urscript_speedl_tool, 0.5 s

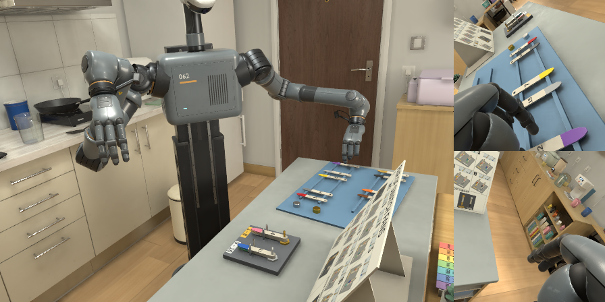R -283 272 807, 0 100 0, 28 0 -96, 96, tips 17 -13 122, 29 106 123, 6 107 125, -18 107 121. L 453 548 1317, 0 100 0, 45 0 89, 13, tips 16 -26 123, 25 -67 125, 6 -44 74, -13 -40 66. Base. Camera 596, -3 34 94, 100 7 0

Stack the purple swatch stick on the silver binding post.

speedl(in_tool([0.000, 0.000, 0.000, 0.00, 0.00, 0.00]), a=5) # right
rq_move(0) # right
set_thumb([0.000, 0.000, 0.000]) # right
set_index([0.000, 0.000, 0.000]) # right
set_middle([0.000, 0.000, 0.000]) # right
set_ring([0.000, 0.000, 0.000]) # right
speedl(in_tool([0.000, -0.003, 0.047, 0.00, 0.00, 0.00]), a=5) # left
rq_move(220) # left
set_thumb([0.000, 0.000, 0.000]) # left
set_index([0.000, 0.000, 0.000]) # left
set_middle([0.000, 0.000, 0.000]) # left
set_ring([0.000, 0.000, 0.000]) # left
set_base([0.000, 0.000, 0.000])
